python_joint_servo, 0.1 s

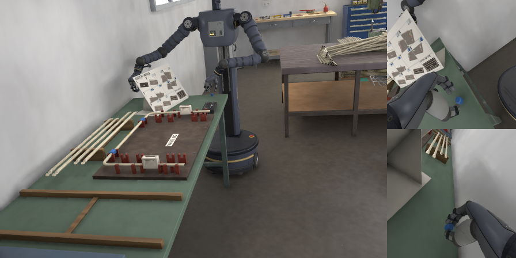R joints 11 51 -4 80 43 -55 12, 542 -540 901, 0 0 -100, 96 -27 0, 11, tips 15 32 124, 24 58 126, 6 59 125, -10 43 56, -22 42 51. L joints 29 29 -62 103 56 -58 -28, 389 3 847, 0 0 -100, -12 99 0, 32, tips 15 -23 124, 23 -71 125, 7 -70 125, -10 -40 66, -21 -39 59. Torso joints 801. Base. Camera 2790 750 1562, -86 -34 -37, -32 94 -11
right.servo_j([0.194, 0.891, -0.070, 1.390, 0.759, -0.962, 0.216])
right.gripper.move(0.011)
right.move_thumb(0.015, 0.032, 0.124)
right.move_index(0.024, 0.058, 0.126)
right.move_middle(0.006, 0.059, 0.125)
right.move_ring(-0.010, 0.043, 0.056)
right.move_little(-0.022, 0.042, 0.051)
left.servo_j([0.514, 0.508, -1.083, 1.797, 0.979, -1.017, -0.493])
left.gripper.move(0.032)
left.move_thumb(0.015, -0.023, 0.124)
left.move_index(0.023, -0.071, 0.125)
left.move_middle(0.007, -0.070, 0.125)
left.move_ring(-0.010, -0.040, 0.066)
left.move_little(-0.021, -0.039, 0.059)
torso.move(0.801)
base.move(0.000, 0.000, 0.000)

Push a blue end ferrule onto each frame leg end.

right.gripper.move(0.000)
right.move_thumb(0.016, 0.043, 0.121)
right.move_index(0.023, 0.052, 0.124)
right.move_middle(0.006, 0.054, 0.123)
right.move_little(-0.021, 0.041, 0.052)
left.servo_j([0.494, 0.496, -1.094, 1.741, 0.977, -0.973, -0.535])
left.gripper.move(0.026)
left.move_thumb(0.015, -0.027, 0.124)
left.move_index(0.023, -0.068, 0.125)
left.move_middle(0.007, -0.065, 0.125)
left.move_little(-0.022, -0.039, 0.060)
